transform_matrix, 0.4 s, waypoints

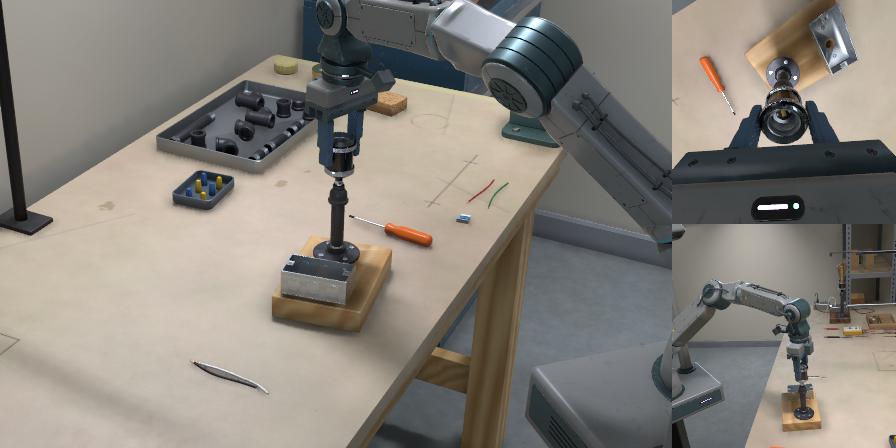R 554 362 219, 0 1 -100, -45 89 1, 50. Camera -860 886 920, 82 -30 -48, -33 -94 3
matrix: -0.893 -0.450 0.001 0.554 -0.450 0.893 0.011 0.362 -0.005 0.009 -1.000 0.219; gripper: 0.050

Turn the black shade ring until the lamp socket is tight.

matrix: -0.890 -0.457 -0.008 0.555 -0.457 0.889 0.012 0.362 0.002 0.014 -1.000 0.218; gripper: 0.065
